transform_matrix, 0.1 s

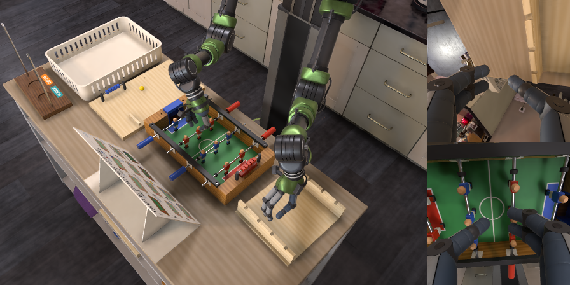R 590 66 1020, 0 -4 -100, 5 -100 4, 23, tips 0 -21 145, 12 19 146, -12 19 146. L 674 510 1048, 58 9 -81, -76 41 -50, 25, tips 0 21 145, 12 -21 147, -12 -21 146. Base. Camera 1174 755 2056, -43 -45 -78, -73 69 1
right matrix: 0.999 0.052 0.000 0.590 0.052 -0.998 -0.044 0.066 -0.003 0.044 -0.999 1.020; gripper: 0.023; thumb: 0.000 -0.021 0.145; index: 0.012 0.019 0.146; middle: -0.012 0.019 0.146
left matrix: -0.290 -0.761 0.580 0.674 -0.905 0.415 0.092 0.510 -0.310 -0.498 -0.810 1.048; gripper: 0.025; thumb: 0.000 0.021 0.145; index: 0.012 -0.021 0.147; middle: -0.012 -0.021 0.146
base: 0.000 0.000 0.000

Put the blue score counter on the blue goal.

right matrix: 0.999 0.047 -0.004 0.601 0.047 -0.997 -0.054 -0.010 -0.007 0.053 -0.999 1.021; thumb: 0.000 -0.020 0.145
left matrix: -0.290 -0.761 0.580 0.674 -0.905 0.415 0.092 0.510 -0.311 -0.498 -0.809 1.049; middle: -0.012 -0.021 0.147
